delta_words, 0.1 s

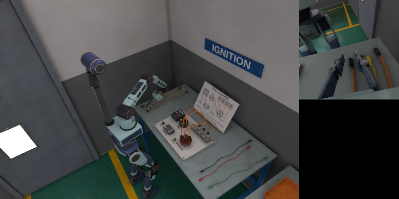R -218 1460 1605, -72 57 -40, -49 0 87, 34. Base. Camera 1518, -9 65 76, 99 14 0

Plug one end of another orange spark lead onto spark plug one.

R right 1 tipaway 0 B500500500
